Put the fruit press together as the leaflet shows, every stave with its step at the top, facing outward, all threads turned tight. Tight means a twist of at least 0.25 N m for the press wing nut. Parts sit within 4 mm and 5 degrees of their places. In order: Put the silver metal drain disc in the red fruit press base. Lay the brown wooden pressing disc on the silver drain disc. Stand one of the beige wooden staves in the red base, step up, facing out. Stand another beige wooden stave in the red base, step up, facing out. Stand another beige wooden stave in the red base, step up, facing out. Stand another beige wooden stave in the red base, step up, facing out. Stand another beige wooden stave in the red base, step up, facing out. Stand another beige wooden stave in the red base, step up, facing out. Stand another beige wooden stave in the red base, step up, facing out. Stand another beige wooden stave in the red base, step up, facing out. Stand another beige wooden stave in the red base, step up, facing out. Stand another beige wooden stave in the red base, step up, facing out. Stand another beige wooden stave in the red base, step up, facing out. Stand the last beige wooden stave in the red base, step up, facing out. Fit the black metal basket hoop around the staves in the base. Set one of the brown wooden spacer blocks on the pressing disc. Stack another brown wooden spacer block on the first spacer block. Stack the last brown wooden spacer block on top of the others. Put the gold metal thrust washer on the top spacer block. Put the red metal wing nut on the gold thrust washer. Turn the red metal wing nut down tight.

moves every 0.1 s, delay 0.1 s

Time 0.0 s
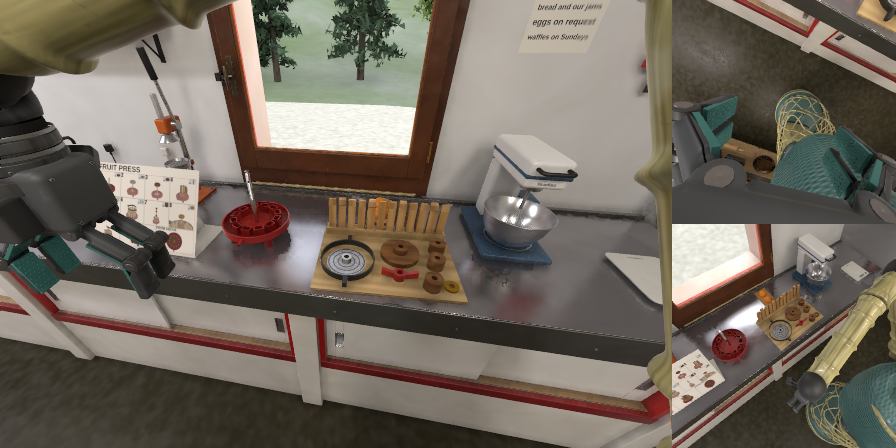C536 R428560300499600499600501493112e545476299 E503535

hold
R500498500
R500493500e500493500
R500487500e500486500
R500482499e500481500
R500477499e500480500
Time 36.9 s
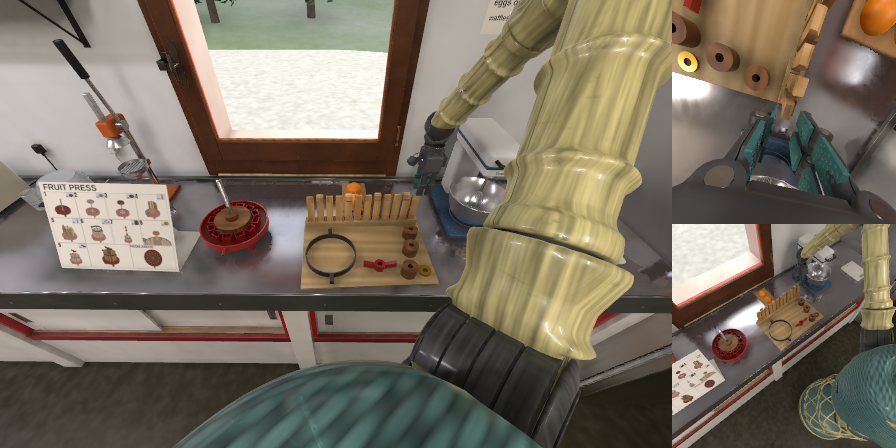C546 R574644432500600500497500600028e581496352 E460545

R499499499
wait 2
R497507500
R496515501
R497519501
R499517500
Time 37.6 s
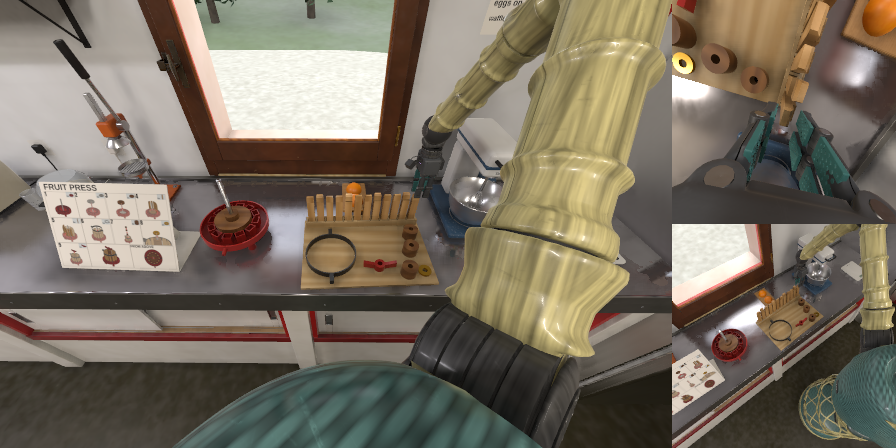C546 R573650433500600500497500600028e581499356 E460545

R499510499
R499502498
hold
hold
hold
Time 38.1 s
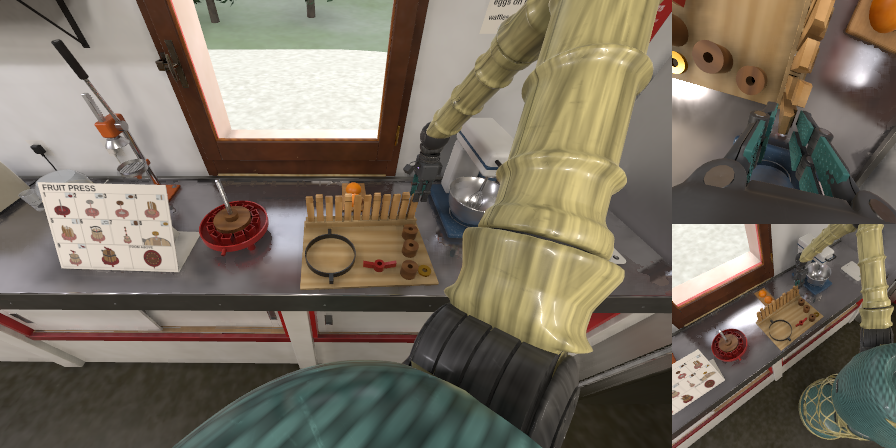C546 R573652432500600500497500600028e580500356 E460545

R499499499500500500472
hold
hold
hold
hold
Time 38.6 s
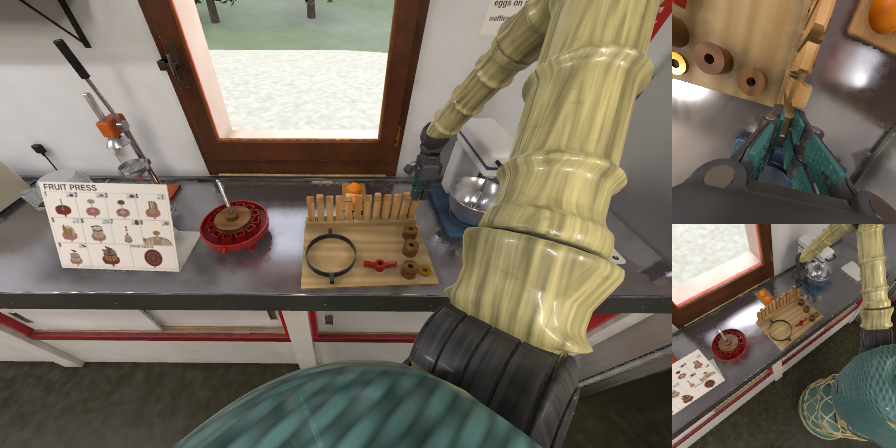C546 R573652433500600500497500600011e581500357 E460545

hold
R500491499
R500481499
R499469499
R499459498
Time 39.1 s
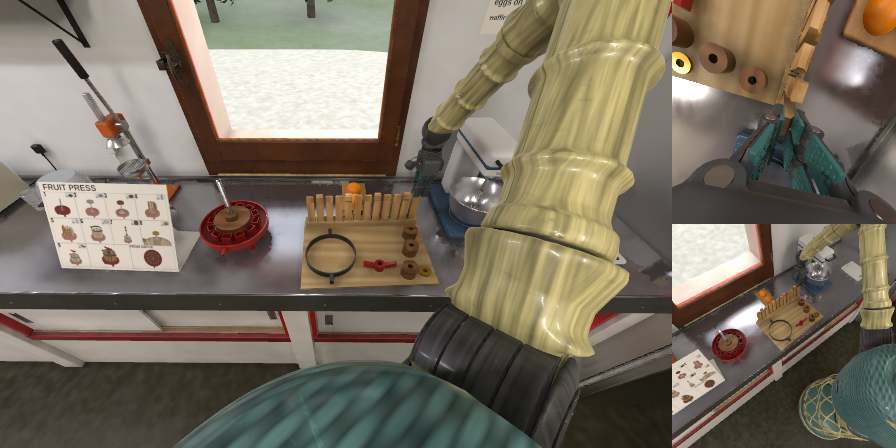C546 R573645432500600500497500600011e581496352 E460545

R499454499
R498454499
R498455499
R499456499e498482480
R500456499e497483481
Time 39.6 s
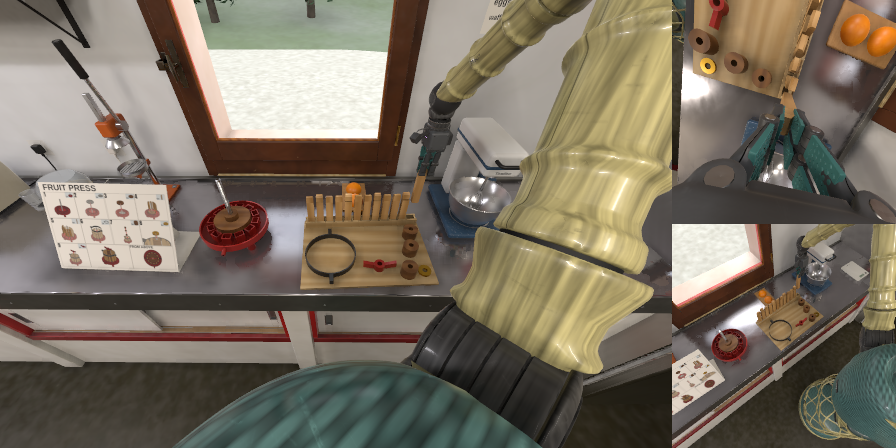C546 R573620432500600501497499600011e581484340 E460545

R500457500e498484481
R496462500499496500500e493485484
R489467499499490500500e486485487
R474476497500479500500e485488491
R460485495500468500500e489492495
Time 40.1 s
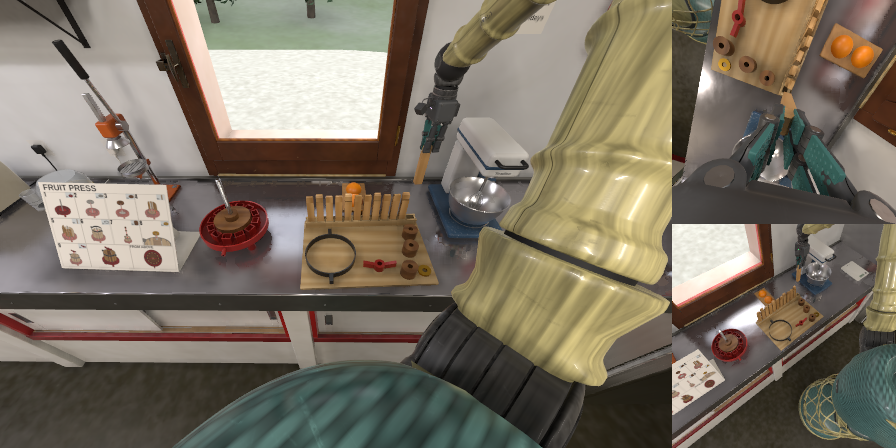C546 R567601432500600500480500598011e575476331 E460545

R449494493500457499500e496499500
R442500493500450500500e504505505
R441504494499448501500e509510509
R441504494499448501500
R439504493499448501500
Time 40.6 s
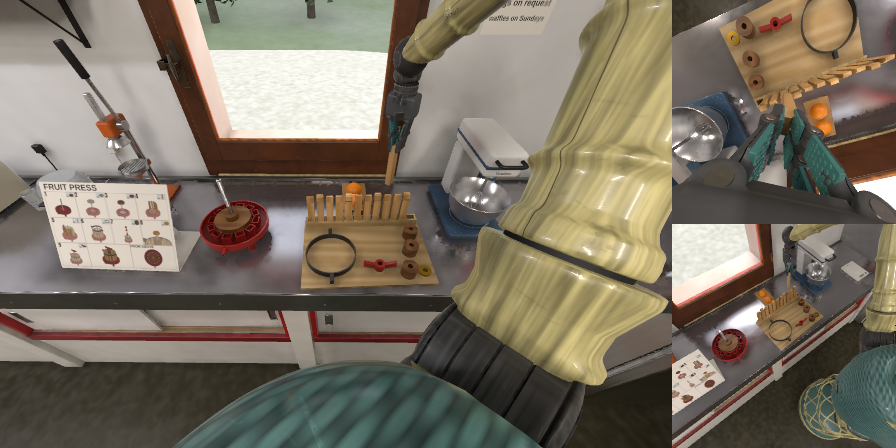C546 R537600429501600500409501542011e576478335 E460545

R438503493500448501500
R438503493500447501500e503520523
R439505493499447500500e497520526
R440507493499448500500e494522528
R440508493499448501500e490523529
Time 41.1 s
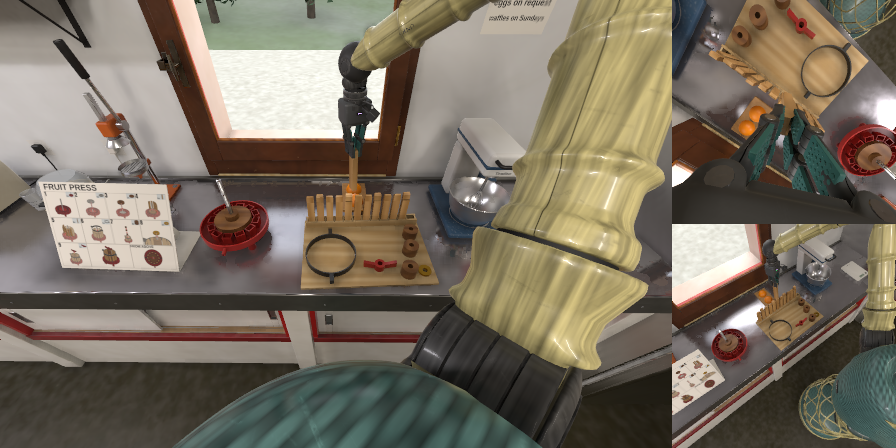C546 R503603426501600500416501445011e576489348 E460545

R440510493499449501500e485524530
R440512493499449501500e480523530
R441514493499449501500e475523529
R441516493499450501500e471523527
R441516493500450501500e467523526
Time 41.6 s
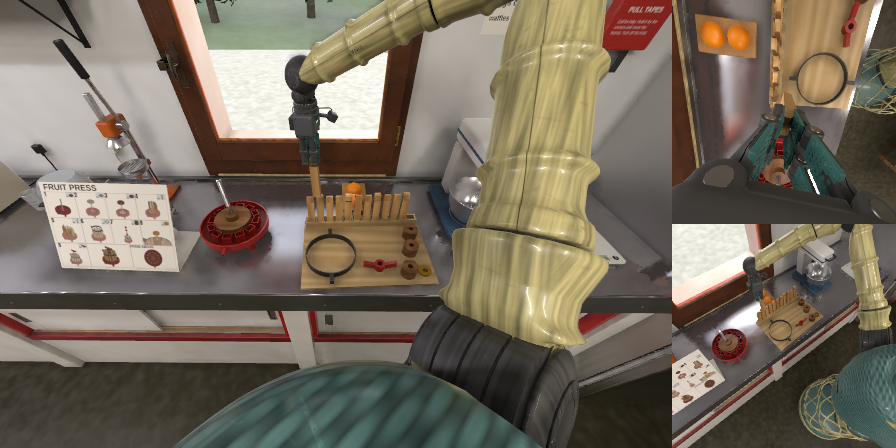C546 R471609423501600500499500400011e562501364 E460545

R441516493500449501500e465523524
R441517493499449501500e462523522
R441517493499449501500e459524521
R441517493499449501500e458524518
R443517493500451501500
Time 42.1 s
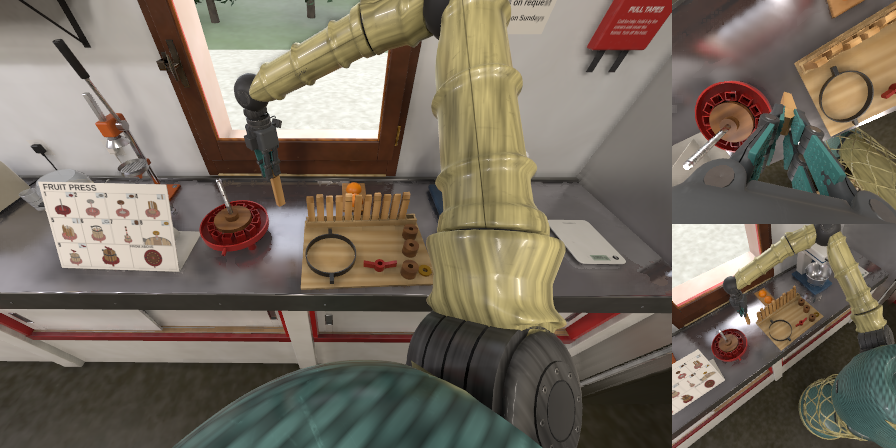C546 R438618419501600500583499444011e540513376 E460545

R449517494500457501500
R459516495500465501500
R474518496500477501500
R488519498500489501500
R497517500
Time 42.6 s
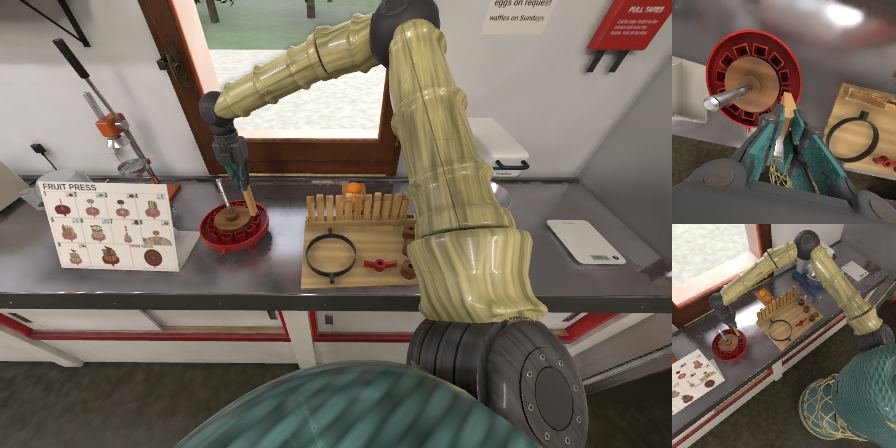C546 R420628418500600500600500497011e525524382 E460545

R499513500500499500500
R500509499
R500505499
hold
hold
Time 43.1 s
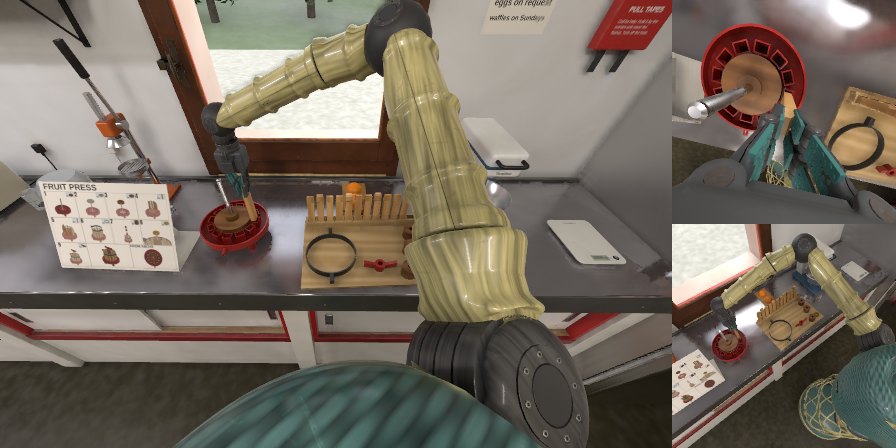C546 R420632418500600500600500498011e524526383 E460545

R500500500
hold
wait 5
R500500499
hold
hold
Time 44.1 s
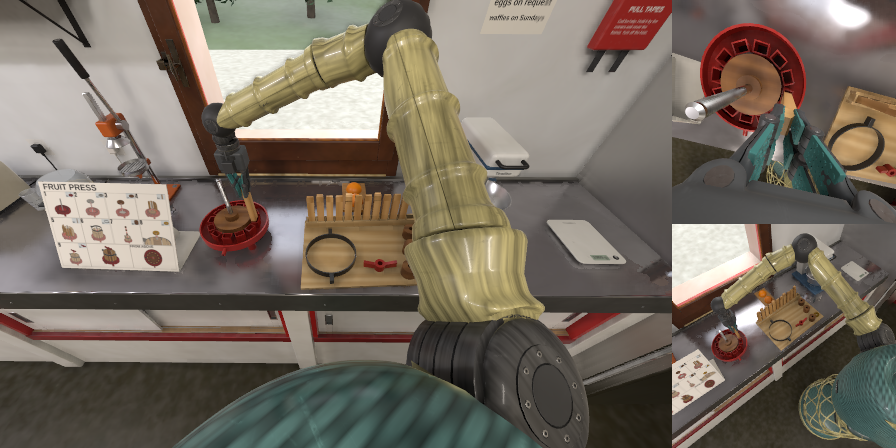C546 R420633418500600500600500498011e524526383 E460545

hold
R501503500
R502507501e499500500
R501511501
R500514499
R500516499
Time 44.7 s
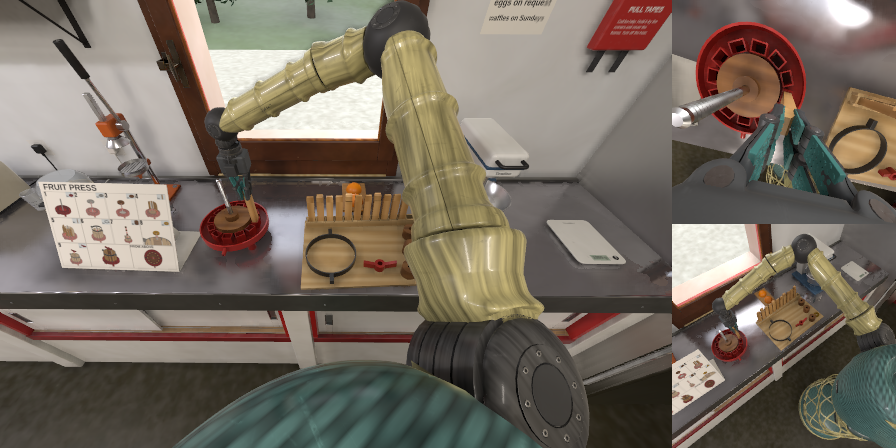C546 R420637418500600500600500498011e523528383 E460545

R500515499
R500509499
hold
hold
R500502499499500500513
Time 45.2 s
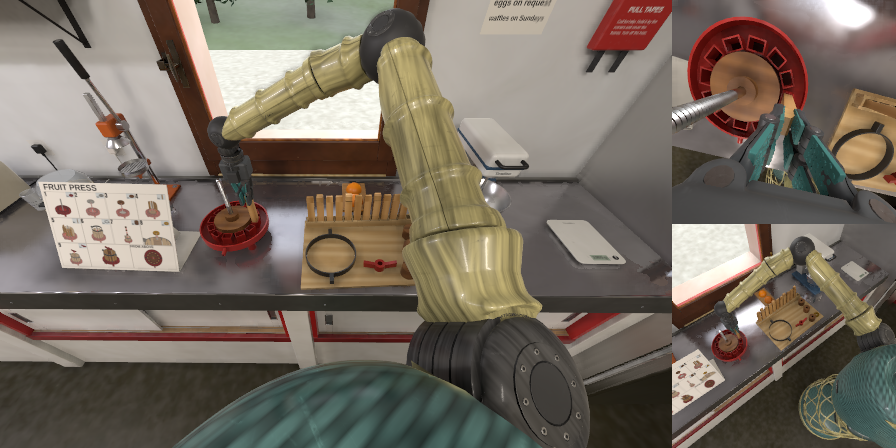C546 R420641418500600501600500498011e522529384 E460545

hold
hold
hold
R500494499
R500487499
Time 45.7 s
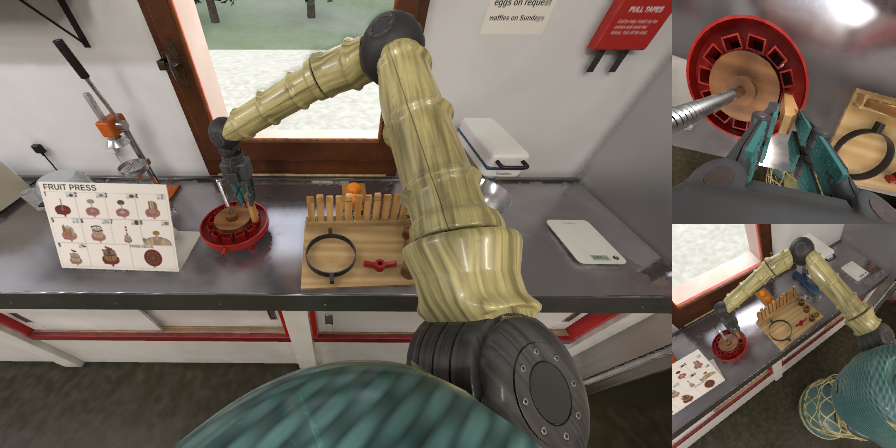C546 R420641418500600500600500498024e522530384 E460545

R500477500500501500500
R501467500
R507466500500507500504
R517474501501517500500e516480492
R532486504501529499500e523480492
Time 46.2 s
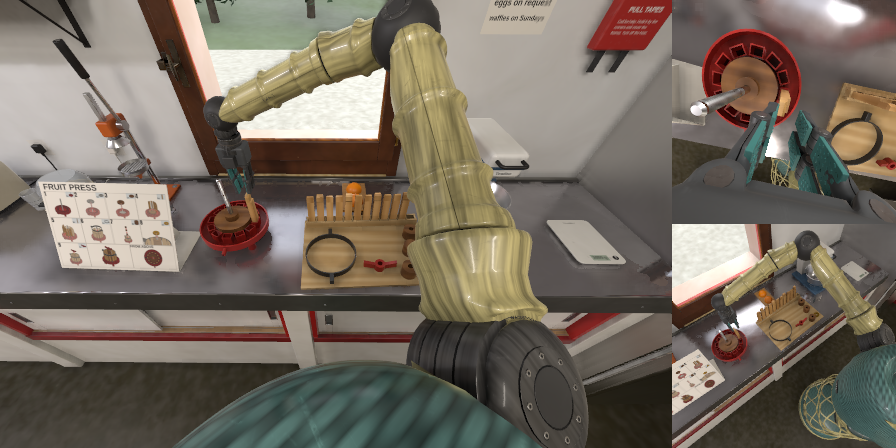C546 R424626418500600500599501484028e529522381 E460545

R545497506500541500500e532482492
R553503507500549501500e536484491
R556505507500551500500e536484489
R555504506500552500500e534484488
R555504506500552500500e532484487
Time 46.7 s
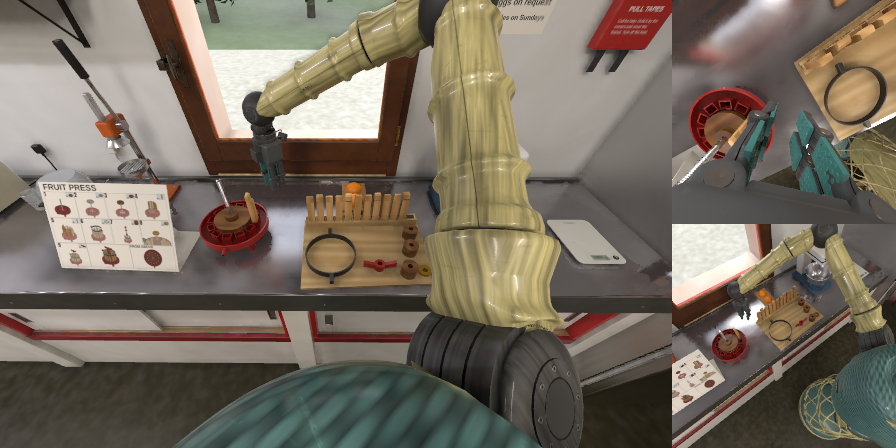C546 R449627421499600500557501418028e544514377 E460545

R555504506500551499500e529484486
R555504506500551499500e526484485
R555504506500552500500e523483483
R555504507500552500500e520482483
R555504506500551499500e516482483
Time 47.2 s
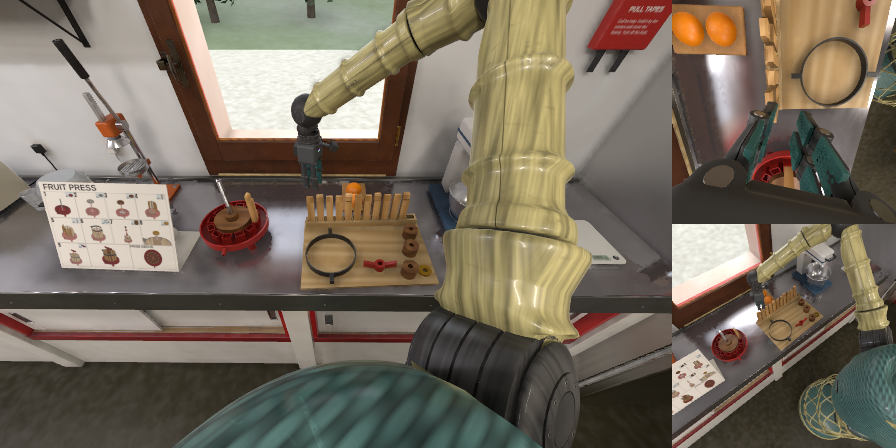C546 R483630425499600500453499412028e563503366 E460545

R555503506500551499500e512482483
R555504506500552499500e508482482
R555504507501552499500e504482484
R555504507501551499500e500483485
R554503506500551499500e497484487
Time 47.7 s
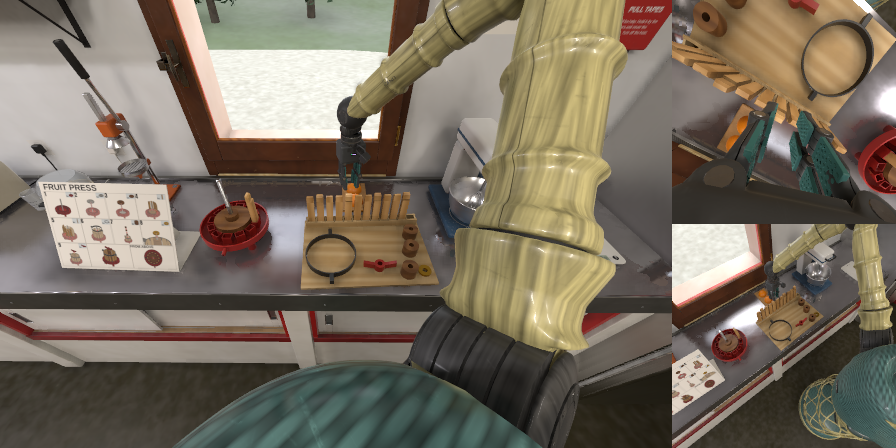C546 R514633428499600500400499491028e568494357 E460545

R555504506500551499500e495487489
R555504507500551499500e492488491
R554503507501551499500e493491494
R554503507501551499500e505497495
R554504506500551499500e517504497
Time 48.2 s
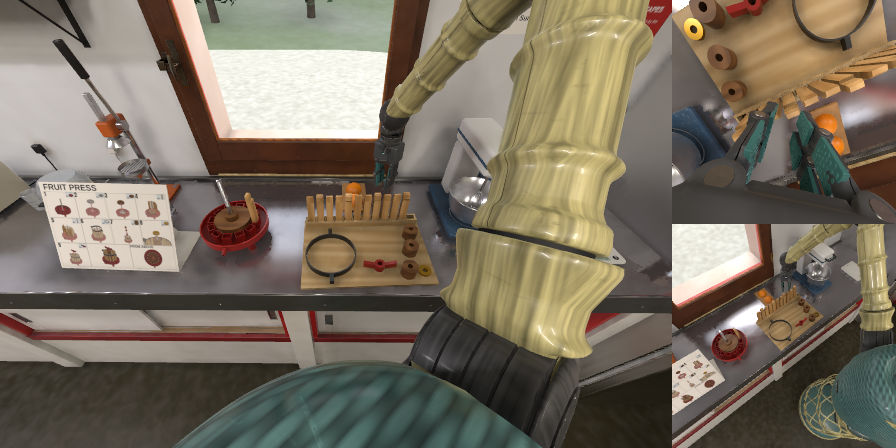C546 R541636431499600500431499572028e568490353 E460545

R553505505500549499500e520506498
R542506505500539499500e517506499
R526510503500525499500e507507503
R512512501500514499500
R503511499
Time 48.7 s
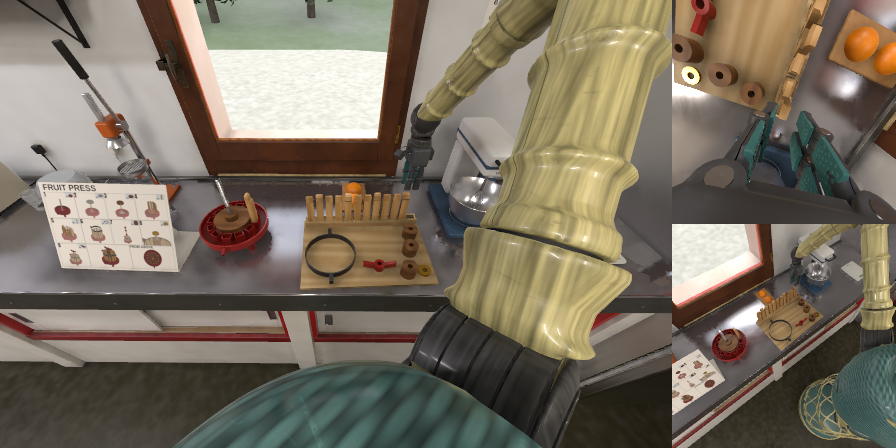C546 R563641433499600499497501600028e575494352 E460545

R499508498
R499505498501500500500e506506503
R499502499e511506501
Re511505500
hold
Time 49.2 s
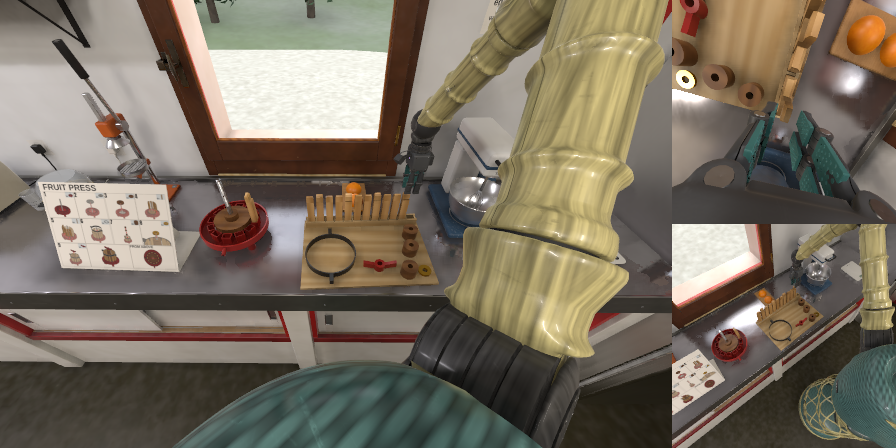C546 R564643434500600500498500600028e579496354 E460545

hold
R500501500
hold
hold
hold
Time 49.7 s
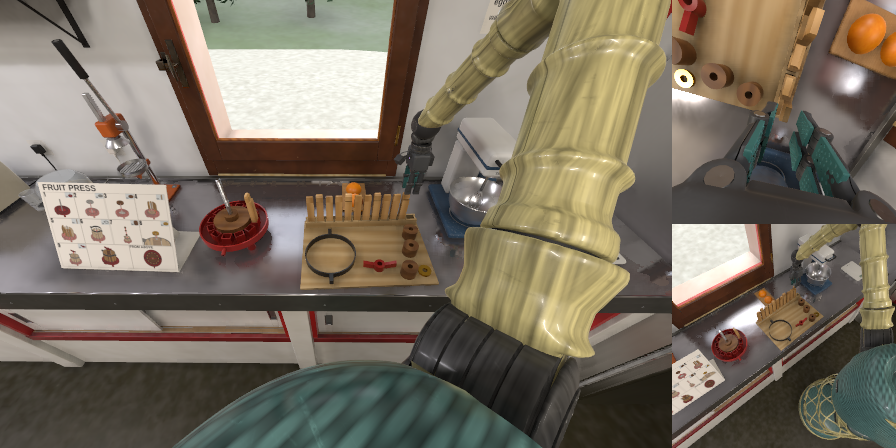C546 R564644434500600500498500600028e579496354 E460545

hold
R498498499
hold
hold
hold
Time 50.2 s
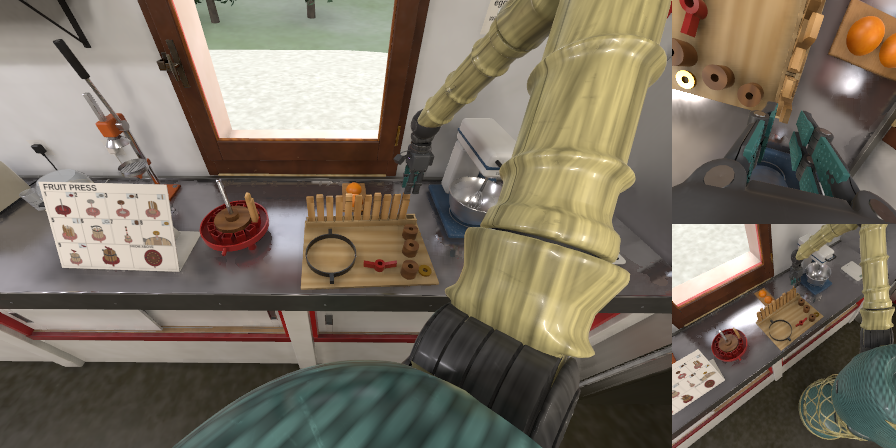C546 R564644434500600500498500600028e579496354 E460545

hold
R500507499
R500515499
R500519499
R500518500
